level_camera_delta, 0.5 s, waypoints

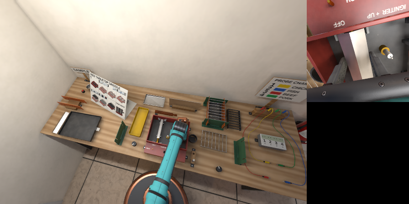R 105 1029 290, 0 100 0, -97 0 24, 52. Base. Camera 1957, -6 86 52, 100 7 0

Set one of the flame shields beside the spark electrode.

R500499500500500500518 B500500500
